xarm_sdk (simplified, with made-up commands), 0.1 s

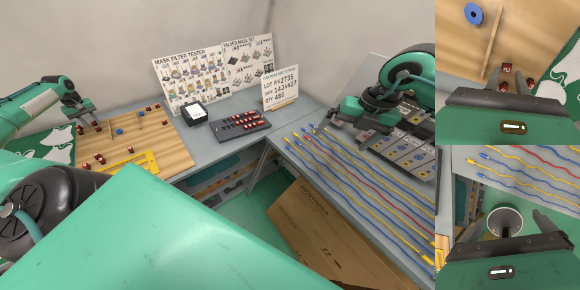R 560 -141 232, 0 0 -100, 0 -100 0, 110. L 285 860 56, -1 0 -100, -95 31 0, 35. Base. Head 29 51. Camera 120 40 565, 55 31 -78, 49 -87 0
right.set_servo_cartesian([560.0, -141.4, 232.0, 179.9, 0.1, 0.0])
right.set_gripper_position(850)
left.set_servo_cartesian([285.4, 860.5, 56.1, 179.8, -0.2, -108.1])
left.set_gripper_position(269)
base.move(0.0, 0.0, 0.0)
head.move(29.5, 50.9)

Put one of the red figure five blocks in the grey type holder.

right.set_servo_cartesian([560.0, -141.5, 231.9, 180.0, 0.1, 0.0])
left.set_servo_cartesian([285.8, 860.3, 54.9, 179.8, -0.3, -107.6])
